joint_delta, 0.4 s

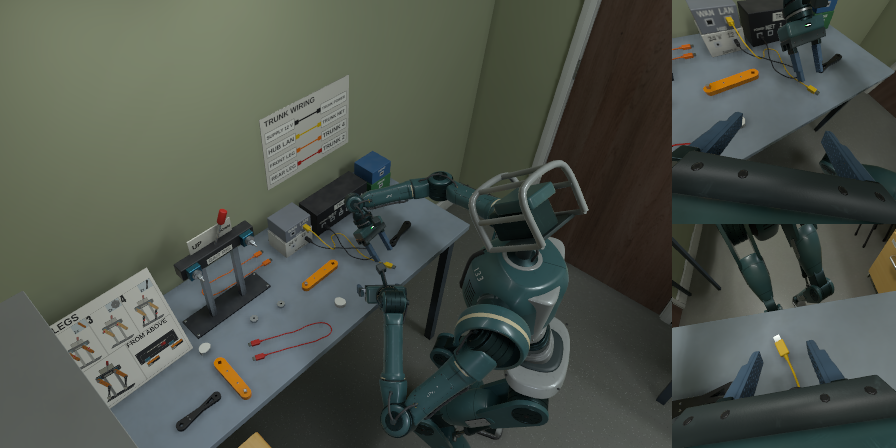R joints 80 30 -88 64 -65 108 -125, 456 -177 62, -61 19 -77, 30 95 -1, 61. L joints 35 35 -36 134 -124 78 2, 400 41 145, 40 -65 -64, -88 -46 -8, 110. Torso joints 294. Base. Camera 114 1048 1443, 28 -66 -70, -92 -38 -1

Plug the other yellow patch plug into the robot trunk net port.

R518493455506509497455500 L501500500500501501500500 B500500500
